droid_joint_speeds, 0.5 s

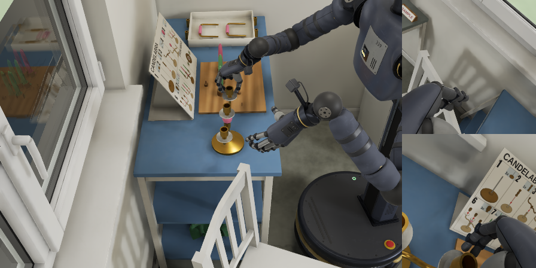R joints 38 28 -38 110 13 -104 61, 556 -197 187, 0 -1 -100, 91 -42 0, 36, tips 16 21 124, 24 72 125, 6 73 125, -10 41 64, -22 40 57. L joints 44 47 -14 118 63 -90 102, 552 219 394, 25 -80 -55, -75 -52 42, 96, tips 15 12 123, 21 -106 124, 4 -106 125, -13 -107 122, -28 -104 102. Torso joints 769. Base. Camera 842 1123 1332, -9 -69 -72, -98 18 -6

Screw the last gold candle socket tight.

[0.01, 0.45, 0.11, -0.15, 1.30, 0.98, -1.77, 0.63, 0.000, 0.000, 0.000, 0.000, 0.000, 0.000, 0.000, 0.000, 0.000, 0.000, -0.001, 0.006, 0.001, -0.002, 0.005, -0.01, 0.00, 0.00, -0.01, 0.00, 0.01, -0.01, 0.00, 0.000, 0.000, 0.000, 0.000, 0.000, 0.000, 0.000, 0.000, 0.000, 0.000, 0.000, 0.000, 0.000, 0.000, 0.000, 0.000, 0.000, 0.000, 0.002]
